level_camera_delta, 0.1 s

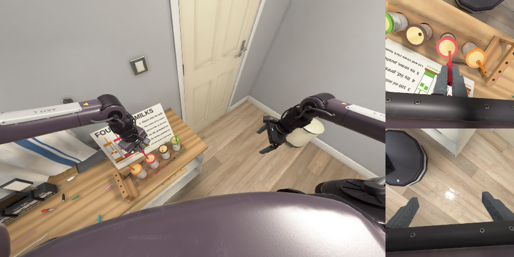R 352 581 327, -26 96 4, 17 0 99, 110. L -258 579 283, 0 100 0, -52 0 -86, 7. Base. Camera 831, 0 82 58, 100 0 0

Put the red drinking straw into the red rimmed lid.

R500500500 L501505500500500501497 B500500500
